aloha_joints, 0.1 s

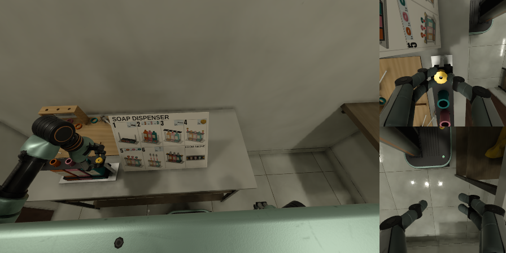R joints -58 31 134 17 -72 22, 129 -302 818, 0 0 -100, 100 0 0, 59, tips 0 -39 145, 12 38 146, -12 38 146. L joints -6 48 124 51 -106 19, 364 364 964, 0 0 -100, -99 12 0, 16, tips 0 16 145, 12 -18 147, -12 -17 147. Torso joints 796. Base. Camera 122 -2 1545, 56 -3 -83, -5 -100 0
[-0.112, 0.843, 2.167, 0.884, -1.854, 0.332, 0.12, 0.000, 0.016, 0.145, 0.012, -0.018, 0.147, -0.012, -0.017, 0.147, -1.012, 0.548, 2.334, 0.290, -1.265, 0.388, 0.47, 0.000, -0.039, 0.145, 0.012, 0.038, 0.146, -0.012, 0.038, 0.146, 0.796, 0.000, 0.000, 0.000]

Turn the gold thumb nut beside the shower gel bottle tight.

[-0.109, 0.839, 2.166, 0.881, -1.859, -0.158, 0.01, 0.000, 0.004, 0.140, 0.012, -0.007, 0.144, -0.012, -0.008, 0.143, -1.014, 0.551, 2.334, 0.291, -1.262, 0.390, 0.48, 0.000, -0.039, 0.145, 0.012, 0.039, 0.147, -0.012, 0.039, 0.147, 0.796, 0.000, 0.000, 0.000]
